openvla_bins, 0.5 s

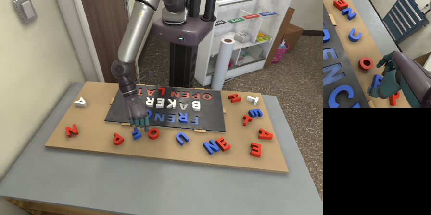R -80 67 791, 2 70 71, 46 62 -63, 39, tips 15 10 124, 15 84 126, 7 43 74, -10 40 66, -21 39 60. Base. Camera 682, -2 -70 -71

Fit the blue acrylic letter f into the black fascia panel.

115 142 124 128 118 118 102 128 128 128 128 128 128 128 128 128 128 128 128 128 128 128 128 128 128
